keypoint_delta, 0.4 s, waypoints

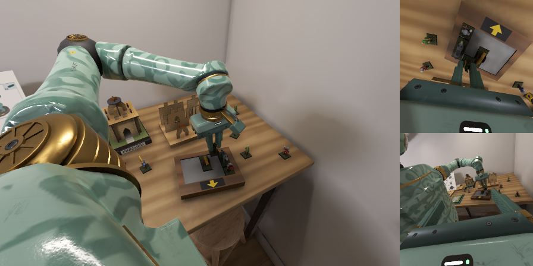R 296 186 -38, -72 7 69, 70 12 71, 110. L 43 397 371, 8 100 3, -91 8 -41, 16. Base. Head 55 43. Camera 1330, 0 68 73, 100 0 0

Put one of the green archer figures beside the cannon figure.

R500500500500500500500499500 L500523499505501502497501499 B500500500
